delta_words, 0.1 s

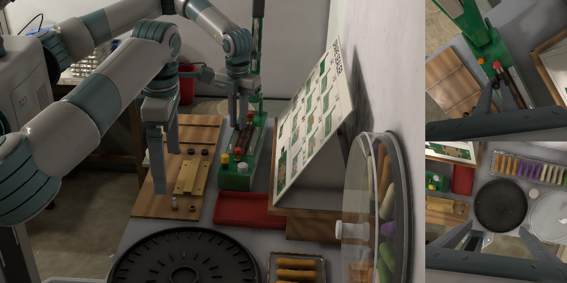R -106 578 831, 0 100 0, -10 0 -99, 128. L 53 785 1347, 0 100 0, 84 0 -55, 21. Base. Camera 870, -2 53 85, 100 3 0

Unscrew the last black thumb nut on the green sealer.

R right 0 L near 1 ccw 35 close 12
